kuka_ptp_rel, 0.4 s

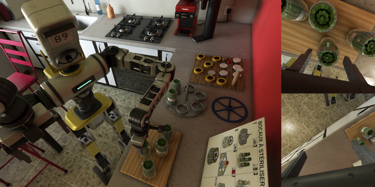R joints 157 49 -119 103 -45 106 -131, 330 -240 1298, 0 0 -100, 0 100 0, 110. L joints 85 21 -87 97 86 -92 102, 423 34 1002, 0 0 -100, 43 -90 0, 76. Torso joints 471. Base. Camera 717 -187 1725, -53 44 -73, 72 69 -10

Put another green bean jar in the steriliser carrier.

L: PTP_REL {A1 -2.09, A2 -0.01, A3 -1.24, A4 -0.39, A5 -2.18, A6 1.77, A7 -0.27}
